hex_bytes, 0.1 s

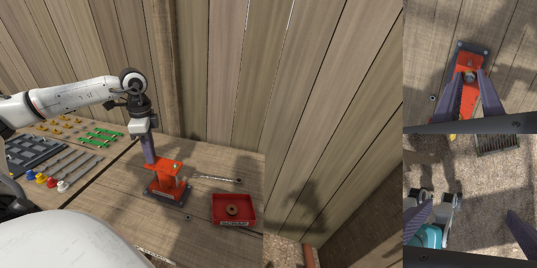R 354 185 -83, 0 100 0, 77 0 -64, 128. L -174 380 420, 1 100 -1, -11 1 99, 26. Base. Camera 546, 0 56 83, 100 0 0

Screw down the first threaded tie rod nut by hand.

8008008008008008000008008057FF7F27FB539CBF800800800
